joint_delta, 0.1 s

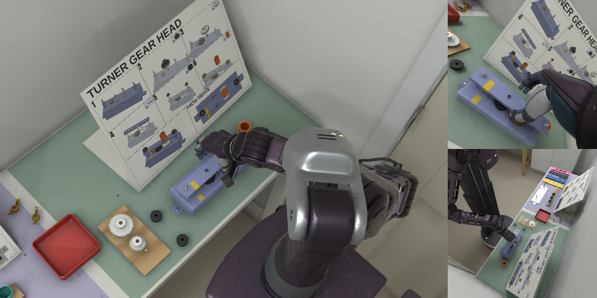R joints -12 42 -15 109 18 -50 30, 387 -263 99, 1 1 -100, 100 2 1, 44, tips 13 11 104, 20 68 105, 5 68 106, -8 34 56, -18 33 50. Torso joints 851. Base. Camera 2 235 1323, 28 -39 -88, -72 -69 8

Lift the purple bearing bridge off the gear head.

R499491497470493525496501t500500500i500500500m500500500r500500500l500501499 B500500500
